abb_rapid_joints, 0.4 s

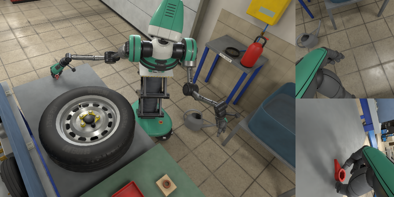R joints -29 29 86 72 42 -52 -45, -37 -842 15, -32 -32 -89, 70 -71 0, 19, tips 15 22 124, 15 69 126, 6 44 74, -10 41 66, -21 39 60. L joints 52 -1 15 78 -31 -108 115, 618 372 132, 55 -10 -83, 55 -70 45, 96, tips 15 12 123, 21 -106 124, 4 -106 125, -13 -107 122, -28 -104 102. Torso joints 240. Base. Camera 1251 -294 1185, -66 14 -74, 8 99 11
T_ROB_R: MoveAbsJ [-29.2,29.0,85.7,71.8,42.3,-51.6,-44.9], vmax, fine, tool0;
T_ROB_R: g_MoveTo 19.0;
T_ROB_R: Set_thumb [15.0,22.3,124.2];
T_ROB_R: Set_index [15.1,69.0,125.7];
T_ROB_R: Set_middle [6.2,43.7,74.1];
T_ROB_R: Set_ring [-9.8,40.7,65.7];
T_ROB_R: Set_little [-21.4,38.8,59.5];
T_ROB_L: MoveAbsJ [52.4,-0.5,15.2,77.8,-30.8,-107.7,115.4], vmax, fine, tool0;
T_ROB_L: g_MoveTo 96.0;
T_ROB_L: Set_thumb [15.1,12.0,123.1];
T_ROB_L: Set_index [21.1,-105.7,124.2];
T_ROB_L: Set_middle [4.0,-106.2,125.3];
T_ROB_L: Set_ring [-12.5,-106.9,121.5];
T_ROB_L: Set_little [-28.1,-104.4,102.2];
Set_torso [240.2];
Set_base [0.0,0.0,0.0];

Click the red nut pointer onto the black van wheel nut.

T_ROB_R: MoveAbsJ [-29.2,28.9,85.7,71.7,42.3,-51.5,-45.1], vmax, fine, tool0;
T_ROB_R: g_MoveTo 0.0;
T_ROB_R: Set_thumb [15.4,35.2,121.6];
T_ROB_R: Set_index [17.0,51.6,121.8];
T_ROB_R: Set_middle [6.4,43.9,73.5];
T_ROB_R: Set_ring [-9.9,40.7,65.3];
T_ROB_R: Set_little [-20.8,38.9,58.9];
Set_base [-0.1,0.0,0.0];
